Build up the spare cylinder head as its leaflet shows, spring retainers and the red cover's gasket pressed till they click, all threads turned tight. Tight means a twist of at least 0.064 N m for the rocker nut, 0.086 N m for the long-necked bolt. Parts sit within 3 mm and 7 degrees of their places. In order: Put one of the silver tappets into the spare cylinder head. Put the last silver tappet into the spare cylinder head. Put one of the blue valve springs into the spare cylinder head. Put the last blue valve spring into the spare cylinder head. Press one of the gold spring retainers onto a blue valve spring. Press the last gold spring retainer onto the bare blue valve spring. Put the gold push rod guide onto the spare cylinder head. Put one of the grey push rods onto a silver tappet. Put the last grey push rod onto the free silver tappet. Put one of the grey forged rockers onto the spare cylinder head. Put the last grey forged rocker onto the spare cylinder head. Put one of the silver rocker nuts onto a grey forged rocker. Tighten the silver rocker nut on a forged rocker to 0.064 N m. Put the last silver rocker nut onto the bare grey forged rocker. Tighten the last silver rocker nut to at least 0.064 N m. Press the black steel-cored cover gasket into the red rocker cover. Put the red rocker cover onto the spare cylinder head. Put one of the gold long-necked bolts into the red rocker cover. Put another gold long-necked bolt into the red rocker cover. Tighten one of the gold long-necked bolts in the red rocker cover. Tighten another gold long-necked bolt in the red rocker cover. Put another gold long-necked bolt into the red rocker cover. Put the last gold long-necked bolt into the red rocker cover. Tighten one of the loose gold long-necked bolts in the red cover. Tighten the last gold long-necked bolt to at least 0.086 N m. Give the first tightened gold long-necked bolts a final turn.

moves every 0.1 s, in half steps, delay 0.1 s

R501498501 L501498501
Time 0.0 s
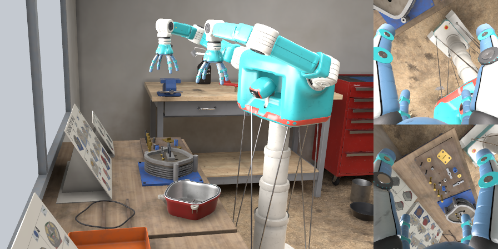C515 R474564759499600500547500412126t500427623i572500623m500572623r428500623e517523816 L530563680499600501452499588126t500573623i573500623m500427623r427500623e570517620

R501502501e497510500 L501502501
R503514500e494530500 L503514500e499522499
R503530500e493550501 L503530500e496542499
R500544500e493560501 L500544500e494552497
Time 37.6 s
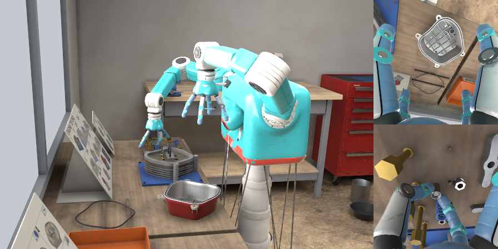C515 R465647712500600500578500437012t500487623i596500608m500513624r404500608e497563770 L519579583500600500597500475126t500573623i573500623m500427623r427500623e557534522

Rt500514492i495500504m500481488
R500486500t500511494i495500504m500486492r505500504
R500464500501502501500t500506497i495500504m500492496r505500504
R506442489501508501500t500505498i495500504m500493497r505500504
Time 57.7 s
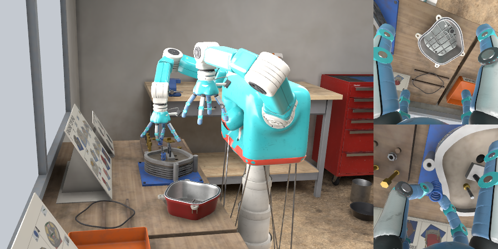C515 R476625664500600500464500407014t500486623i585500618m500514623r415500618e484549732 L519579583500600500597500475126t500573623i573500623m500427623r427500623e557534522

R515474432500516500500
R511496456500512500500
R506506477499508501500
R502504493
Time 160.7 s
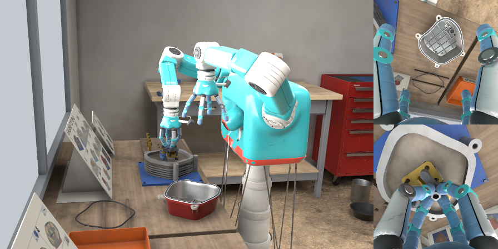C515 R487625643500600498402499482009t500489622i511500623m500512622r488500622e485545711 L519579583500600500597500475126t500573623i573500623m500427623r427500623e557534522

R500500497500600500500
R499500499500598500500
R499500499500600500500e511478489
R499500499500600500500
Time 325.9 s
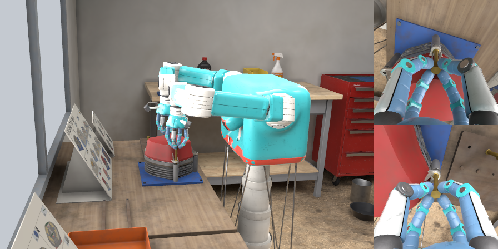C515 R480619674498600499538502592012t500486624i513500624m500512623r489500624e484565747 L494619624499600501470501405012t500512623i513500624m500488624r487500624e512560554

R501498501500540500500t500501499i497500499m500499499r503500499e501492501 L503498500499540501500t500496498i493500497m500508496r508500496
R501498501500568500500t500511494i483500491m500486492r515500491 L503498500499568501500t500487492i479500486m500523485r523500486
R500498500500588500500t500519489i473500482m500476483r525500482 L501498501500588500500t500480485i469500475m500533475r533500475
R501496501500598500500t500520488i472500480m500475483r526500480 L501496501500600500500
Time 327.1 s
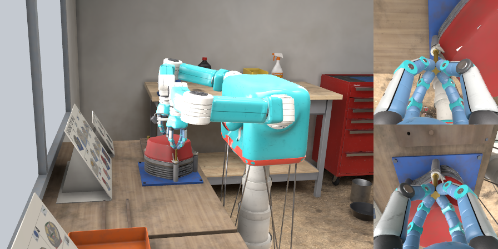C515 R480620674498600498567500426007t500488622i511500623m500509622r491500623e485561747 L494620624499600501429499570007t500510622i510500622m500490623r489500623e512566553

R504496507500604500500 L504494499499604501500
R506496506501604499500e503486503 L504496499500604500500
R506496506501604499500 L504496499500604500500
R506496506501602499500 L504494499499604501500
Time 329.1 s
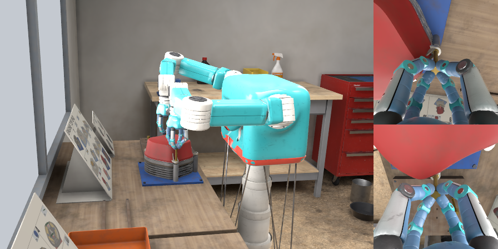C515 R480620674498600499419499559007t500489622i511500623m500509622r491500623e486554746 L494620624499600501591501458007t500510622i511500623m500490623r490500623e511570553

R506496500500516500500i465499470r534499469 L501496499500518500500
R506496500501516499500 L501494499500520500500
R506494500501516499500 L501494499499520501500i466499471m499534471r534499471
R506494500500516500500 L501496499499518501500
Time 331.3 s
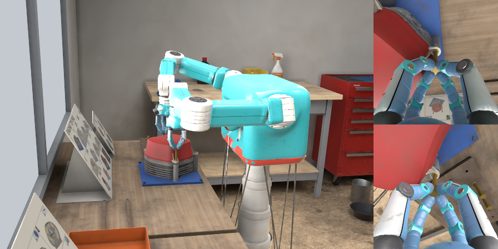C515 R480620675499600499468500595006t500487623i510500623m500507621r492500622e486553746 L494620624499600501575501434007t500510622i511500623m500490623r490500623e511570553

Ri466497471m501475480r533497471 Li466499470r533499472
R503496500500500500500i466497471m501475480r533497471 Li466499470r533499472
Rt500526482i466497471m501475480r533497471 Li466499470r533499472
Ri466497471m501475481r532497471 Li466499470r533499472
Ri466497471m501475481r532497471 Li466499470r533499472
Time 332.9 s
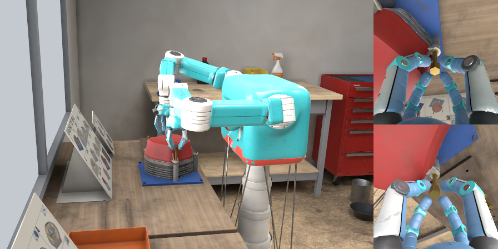C515 R480620675499600499468500595022t500481623i518500623m500517622r481500623e486553746 L494620624500600501575501434023t500518623i519500623m500482622r481500623e511570553

Lm500497501e499516501
L501496501e499532501
Rm500501500 Lm500497501e499538504
R501490499 L503484500500496500500
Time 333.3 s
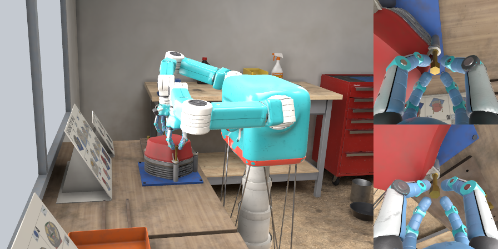C515 R480620675499600499468500595023t500481623i519500623m500518623r481500623e486553746 L494619624499600501575501434025t500519623i519500623m500481623r481500623e511575554

R504482499 L503468500500490500500
R503472500499498501500 L503458497500480500500m500500501e501462496
R500470503499496501500 L507462493500470500500m500501500e504456493
R494476511500490500500 L514472486500466500500
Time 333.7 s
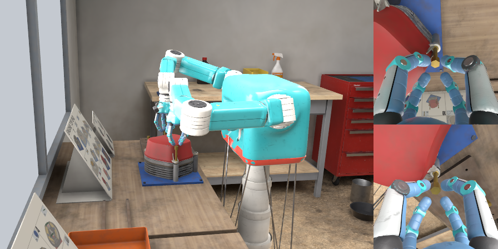C515 R480616675499600499467501594024t500481623i519500623m500519623r481500623e487551747 L494613624499600501582501443026t500519623i519500623m500479624r481500623e511569553

R487484524500486500500 L520480478500464500500
R482494534500484500500 L525490471500464500500
R478498538500482500500 L529494469499464499500
R477500539501480499500 L532496467499464499500
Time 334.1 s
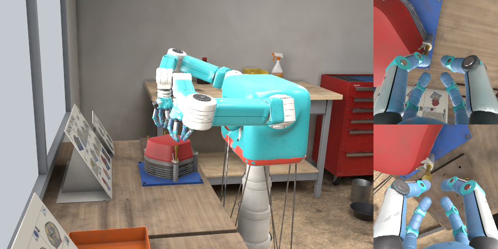C515 R477614681499600499457501590024t500481623i519500623m500519623r481500623e489551753 L499610618499600501594501467025t500519623i519500623m500480623r481500623e515567547

R478502538501480499500 L532498467500464500500
R480506536500482500500 L530498468500464500500
R478508538500482500500 L530498468500464500500
R480512539500482500500 L532498467500464500500
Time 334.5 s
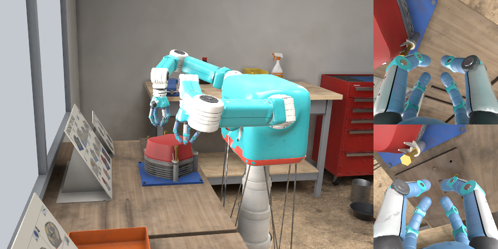C515 R472615689499600499444500583024t500481623i519500623m500519623r481500623e492554759 L505610611499600501600501494025t500519623i519500623m500480623r481500623e520566539

R480516536500482500500 L530498465500464500500
R481518535500482500500 L529496467499464499500
R481518535500482500500 L530496468499466499500
R481518535500482500500 L530498468500466500500
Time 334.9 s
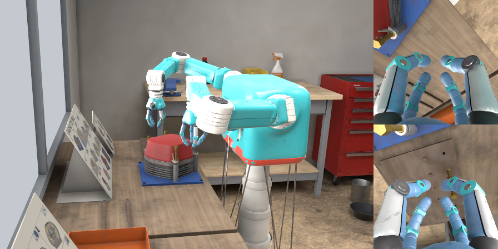C515 R467619697500600499433500575024t500481623i519500623m500519623r481500623e494556764 L512610603500600500598500522025t500519623i519500623m500480623r481500623e526565532

R481518535500482500500 L532498467500464500500
R481520535500482500500 L530498465500464500500
R480520536500482500500 L530498468500464500500e540486470
R481518535501482501500 L530498468500464500500
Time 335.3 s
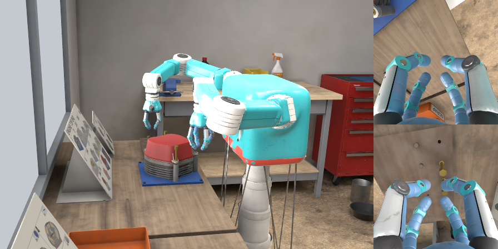C515 R462624705500600499424500564024t500481623i519500623m500519623r481500623e497559768 L518610596499600500588500547025t500519623i519500623m500480623r481500623e535563524

R481516532501484501500e507502510 L532496467499464499500
R487514524500488500500 L526498472499472499500
R493508513500492500500 L516498482500482500500
R497506508500496500500 L511498489500488500500e511516492
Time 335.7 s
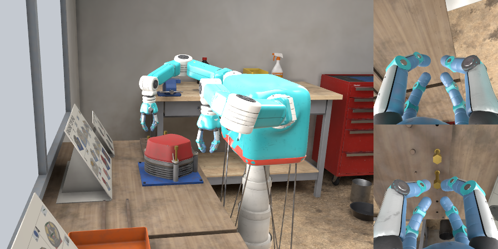C515 R459628711500600500417500556024t500481623i519500623m500519623r481500623e498560770 L524610590500600500575500567025t500519623i519500623m500480623r481500623e542561519

R497504506500496500500e501500501 L513496496496492499500e479580504
R497504506500496500500e501502501 L513496493497490500500e462648518
R499502504 L507498485503486500500e477656525
R500500503500498500500 L503498486503488500500e494588517
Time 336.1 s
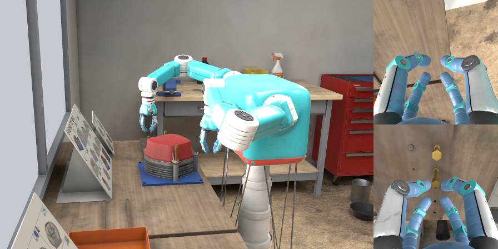C515 R458629712500600500415500553024t500481623i519500623m500519623r481500623e498561770 L526610588500600500569500573025t500519623i519500623m500480623r481500623e538586522

Le497526508
L501498501
hold
hold
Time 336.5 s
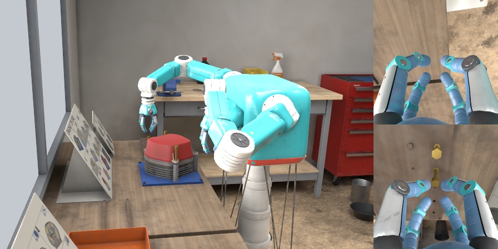C515 R458629713500600500415500553024t500481623i519500623m500519623r481500623e498561770 L526610586500600500566499575025t500519623i519500623m500480623r481500623e538589523

R503496500
hold
hold
R503518500500504500500
R503536503501506501500
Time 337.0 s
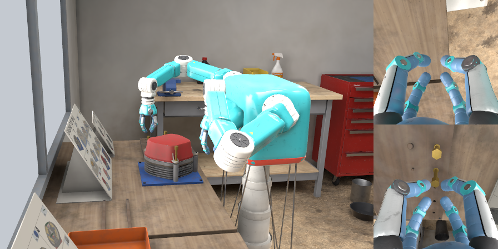C515 R458631713500600500416500554024t500481623i519500623m500519623r481500623e498561770 L526610586500600500566500575025t500519623i519500623m500480623r481500623e538589523

R503538503500504500500
R503528500500502500500
R503514500
hold
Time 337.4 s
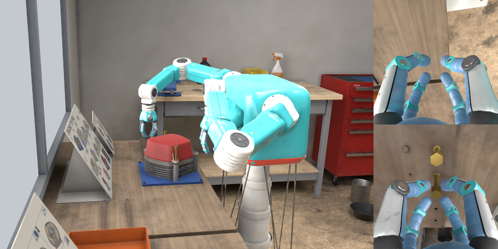C515 R458638713500600500417500556024t500481623i519500623m500519623r481500623e497564770 L526610586501600500566499575025t500519623i519500623m500480623r481500623e538589523

R500498500
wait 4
R500498500
hold
hold
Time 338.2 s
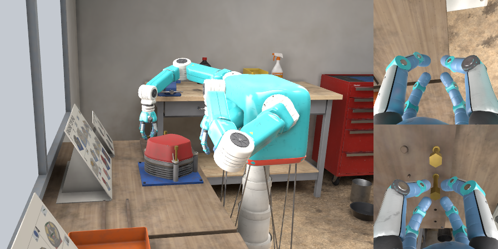C515 R458638713500600500417500556024t500481623i519500623m500519623r481500623e497565770 L526610586501600500566500575025t500519623i519500623m500480623r481500623e538589523

hold
Rt500505500i495500500m500495500r504500501
hold
Rt500505500i495500500m500495500r504500500
Rt500505500i495500500m500494500r506500500
Rt500505500i495500500m500495500r506500500
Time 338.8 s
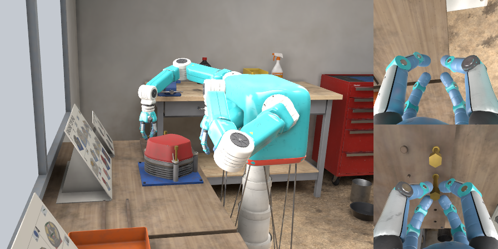C515 R458638713500600500417500556014t500486623i514500623m500514623r485500623e497565770 L526610586501600500566500575025t500519623i519500623m500480623r481500623e538589523

Rt500505500i495500500m500494500r506500500
Rt500502499i498500499m500497499r503500499
Rt500508495i489500494m500487493r512500493
Rt500514491i480500487m500479486r520500487
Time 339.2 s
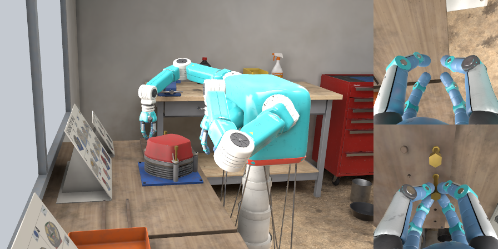C515 R458638713500600500417500556010t500488624i512500624m500512624r488500624e497564770 L526610586501600500566500575025t500519623i519500623m500480623r481500623e538589523

Rt500518489i476500483m500475482r524500483
R503488500t500517489m500476483 L501500501500492500500
R503476500i477500485 L501500501500478500500
R500464500 L501496499500466500500e501502499
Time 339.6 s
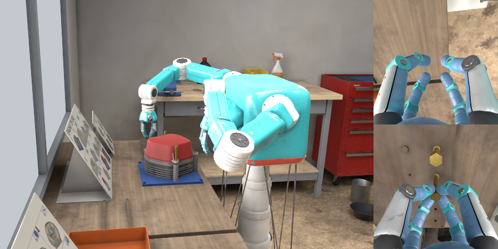C515 R458636713500600500417500556007t500490623i511500623m500511623r489500623e497564770 L526610587501600500560499580025t500519623i519500623m500480623r481500623e538589523

R501458499500496500500t500516490 L503496497500462500500
R510456490500492500500 L503496500500462500500e501502499
R522456479500488500500 L503496500501464501500
R533458465500484500500 L503498500501464501500e503502500
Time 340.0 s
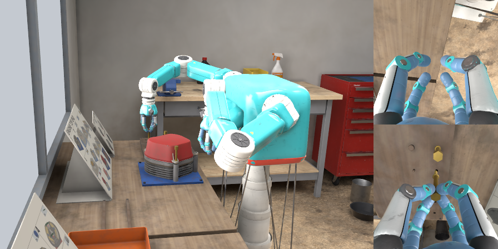C515 R460627711500600500414500551007t500490623i511500623m500511623r489500623e498560770 L526610586500600501535499594025t500519623i519500623m500480623r481500623e538589522

R542462457500482500500 L503498500500464500500
R543464453500482500500 L501496501500464500500e497502503
R545464451500482500500 L500496500500462500500
R546464450500480500500 L501498499500472500500
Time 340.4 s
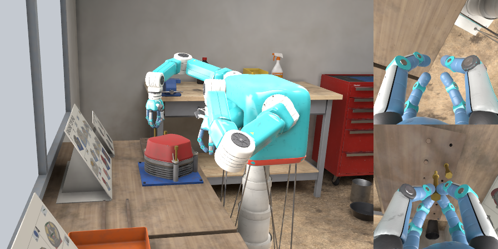C515 R469619700499600500408499538007t500490623i511500623m500511623r489500623e496556766 L526610586500600501507499600025t500519623i519500623m500480623r481500623e538589522

R545464451500480500500 L503498500500488500500
R535472464499486499500
R517486483 L501498501500500500500
hold
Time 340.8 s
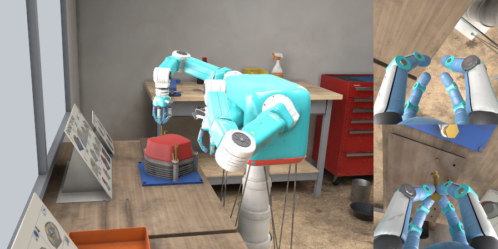C515 R476614692500600500404500529007t500490623i511500623m500511623r489500623e494554762 L526610586500600501502499600025t500519623i519500623m500480623r481500623e539589522

R501498501500500500500
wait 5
R503496500
hold
hold
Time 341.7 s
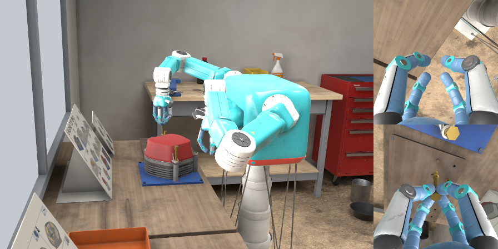C515 R476614693500600500404500529007t500490623i511500623m500511623r489500623e494554762 L526610586501600501502499600025t500519623i519500623m500480623r481500623e539589522

hold
R507494493500498500500 L497496500499484501500e501488496
R514490486500494500500 L493496498499470501500e507468490
R520486478500492500500 L492498497500466500500e514462483
R526484472500490500500 L493498498500466500500e513464485
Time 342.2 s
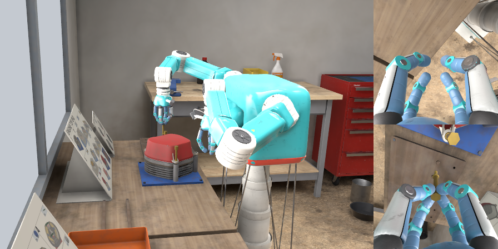C515 R478613690500600500403500526007t500490623i511500623m500511623r489500623e493553760 L525610586500600501487499599025t500519623i519500623m500480623r481500623e540583520

R530482468500488500500 L493498498500464500500e511462489
R533480465500486500500e489482469 L492496500500464500500e510462490
R535478464500486500500 L492496500500466500500e511462489
R536478462500486500500 L492498497500466500500e511466492
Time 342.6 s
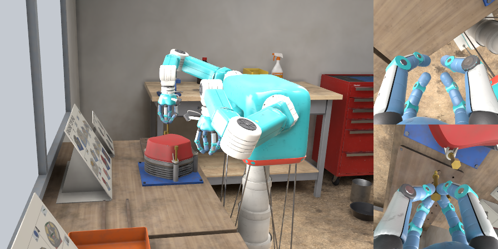C515 R484610683500600500401500517007t500490623i511500623m500511623r489500623e490550754 L523610586500600501461500592025t500519623i519500623m500480623r481500623e542575518

R536478462500486500500 L492498497500464500500e507480496
R535478464500486500500 L492496500499464501500
R535478464500488500500 L492496500500466503500
R536480462500488500500 L493498498500466500500
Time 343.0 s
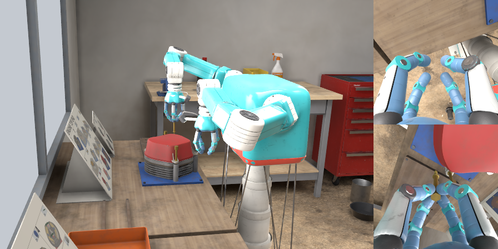C515 R491605675500600500400500506007t500490623i511500623m500511623r489500623e488547745 L520610585500600500438500578025t500519623i519500623m500480623r481500623e543572518

R536480462500486500500 L492498497500466500500
R536482462500486500500 L490498498500466500500
R537486461500486500500 L492498500500466500500
R536488460499486499500 L493498498499464501500
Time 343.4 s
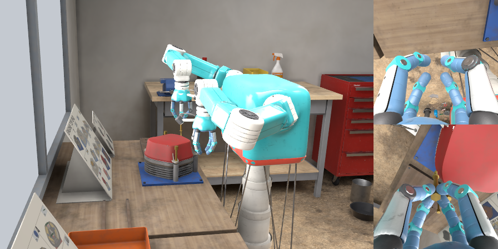C515 R499602666500600500400500496007t500490623i511500623m500511623r489500623e486544735 L518610585500600500420500560025t500519623i519500623m500480623r481500623e542571518

R536490460499486499500 L492498497499464501500
R537494461500486500500 L490496498500466500500
R537500461500486500500 L492496500500466500500
R537504461500484500500 L493498498500466500500
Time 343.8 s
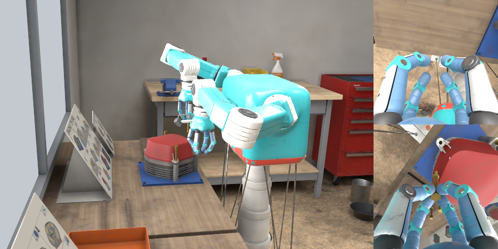C515 R507601657500600500401500485007t500490623i511500623m500511623r489500623e485543724 L516610584500600500407500536025t500519623i519500623m500480623r481500623e542571519

R532514467500484500500 L492498500500466500500
R526526475500484500500 L492498500500466500500
R516532488499486499500 L492498500499466501500
R507532496497488500500 L490496498499464501500
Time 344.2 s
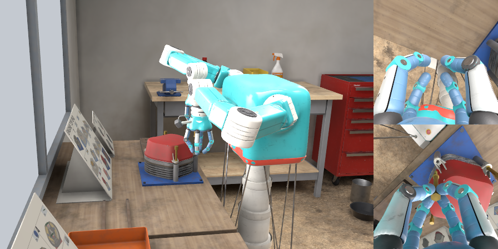C515 R513606650500600501404500473007t500490623i511500623m500511623r489500623e484546716 L514610584500600500401500510025t500519623i519500623m500480623r481500623e541570519

R504526499499492501500 L490496498500464500500
R503518500 L493498498500468500500
R501508501 L497498500500480500500
hold
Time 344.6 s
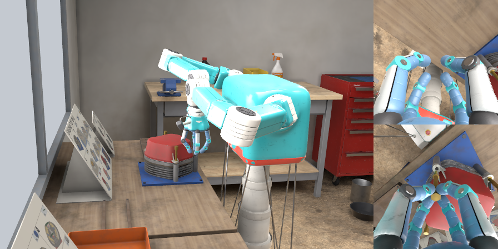C515 R513611650500600500405500469007t500490623i511500623m500511623r489500623e483549715 L512610584500600500401500485025t500519623i519500623m500480623r481500623e541570519

hold
R501498499
hold
R501502499
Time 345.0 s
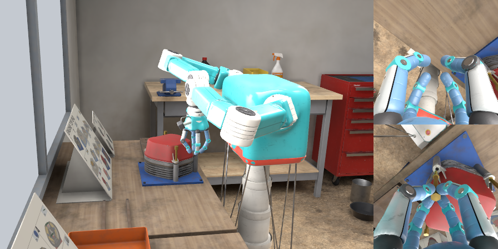C515 R513611650500600500405500469007t500490623i511500623m500511623r489500623e483549715 L511610584500600500401500484025t500519623i519500623m500480623r481500623e541570519

R504506499500498503500
R506508497499498504500
R506506497500500503500
R501508499
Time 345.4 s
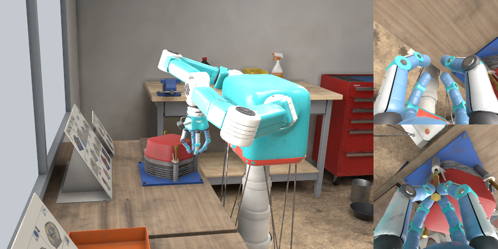C515 R514613649498600500405498468007t500490623i511500623m500511623r489500623e483549713 L512610584500600500401500484025t500519623i519500623m500480623r481500623e541570519

R500508500i478499486m501476484r523499485
R501508501
R501508501
R501508501
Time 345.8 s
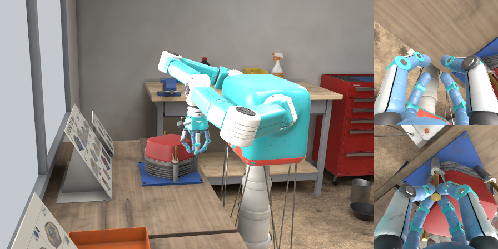C515 R514615649498600500405498468007t500490623i511500623m500511623r489500623e483551713 L511610584500600500401500484025t500519623i519500623m500480623r481500623e541570519

R501508501499500501500i478499486m501476483r523499485
R501508501
R501508501
R500510500
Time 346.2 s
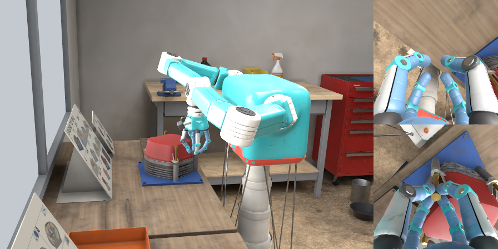C515 R514618650497600500405497468007t500490623i511500623m500511623r489500623e483552713 L512610584500600500401500484025t500519623i519500623m500480623r481500623e541570519

R500510500
R503508500
R501498501
hold
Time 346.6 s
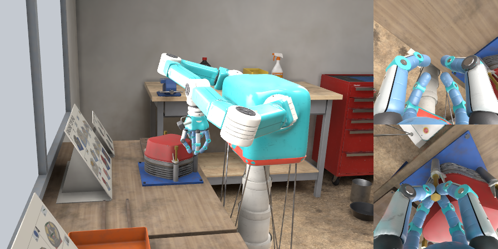C515 R514620650497600499405497468007t500489623i511500623m500511623r489500623e482553713 L512610584500600500401500484025t500519623i519500623m500480623r481500623e541570519

R501498499
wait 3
Rt500515491i480499487m501478485r521499486
Rt500507496i490499495m501489494r510499495
Rt500499500i501500500m500501500r499500500
Rt500498500i502500500m500501500r499500500
Rt500497500i503500500m500502500r498500500
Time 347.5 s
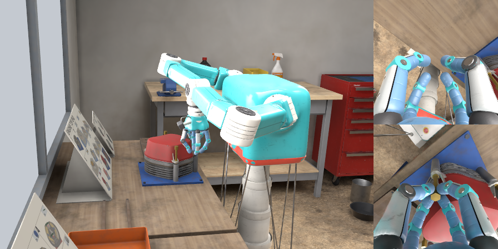C515 R514619650497600500405497468011t500487623i512500623m500512624r487500624e483553713 L512610584500600500401500484025t500519623i519500623m500480623r481500623e541570519

Rt500497500i504500500m500503500r497500500
Rt500494500i506500500m500507500r494500500
Rt500496500m500505500
Ri503500500
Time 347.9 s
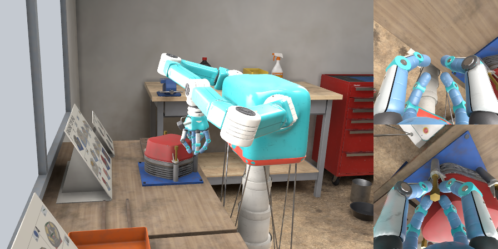C515 R514620649497600499405497468022t500482623i517500623m500517623r483500623e482553713 L512610584500600500401500484025t500519623i519500623m500480623r481500623e541570519

Rr499500500
hold
R501484501500498500500 L501498516500496500500
R500464503500496500500 L502498537500490500500
R486464514500486500500 L502498551500486500500
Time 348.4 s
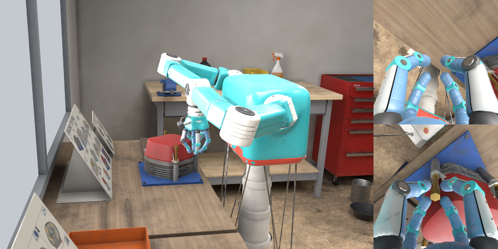C515 R514617650498600500406498467023t500482623i518500623m500518623r481500624e483551713 L512610586500600500402500482025t500519623i519500623m500480623r481500623e537570522

R468476531500476500500 L503498555500486500500
R455490543501470499500 L503498555500486500500
R450496549501466499500 L502498557499484501500
R450498552500466500500 L503498555500484500500
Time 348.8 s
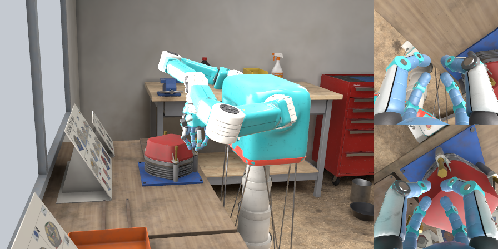C515 R506613657498600500413498450023t500482623i518500623m500518623r481500624e482552726 L512610598501600500404500471025t500519623i519500623m500480623r481500623e527570531

R450496552499466499500 L503498555501486501500
R448496550500466497500 L503498555501486501500
R448498550501468499500 L503498555500484500500
R448500550500468500500 L502498557500484500500
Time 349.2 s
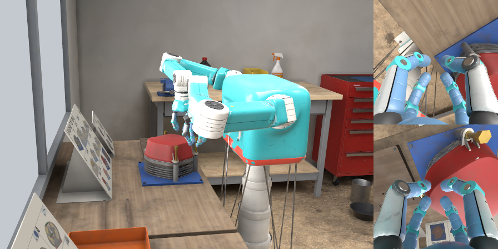C515 R494613668499600499429499430023t500482623i518500623m500518623r481500624e484555741 L512610610500600500408500460025t500519623i519500623m500480623r481500623e518569541

R448500550500466500500 L503498555500486500500
R448504550500466500500 L503498555500486500500
R450508549500466500500 L503498555501484501500
R451512547500466500500 L503500555501484501500
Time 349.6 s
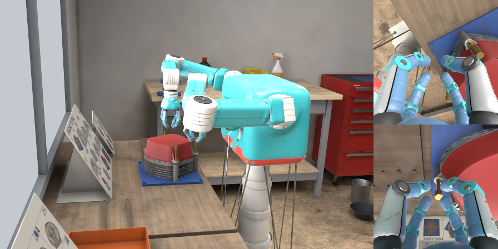C515 R482614679500600499449499414023t500482623i518500623m500518623r481500624e488559753 L513611623501600499413500450025t500519623i519500623m500480623r481500623e512568553

R453518546500466500500e515510536 L503498555500486500500
R454524545500468500500 L503498555500486500500
R455528546501468501500 L502498557501484501500
R457532545500466500500 L503500555500484500500
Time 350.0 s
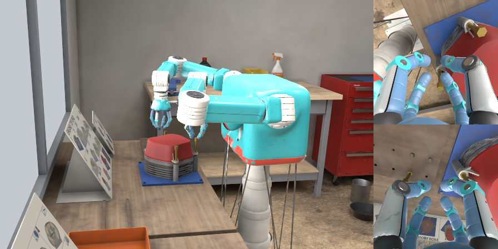C515 R472619690500600499471499404023t500482623i518500623m500518623r481500624e491562760 L513611635500600500420500440025t500519623i519500623m500480623r481500623e507567565

R455534543500466500500 L502498554500486500500
R460534539500468500500 L502498554501486501500
R464532535501472501500 L503498552501486501500
R478522524501482501500 L504498538500490500500
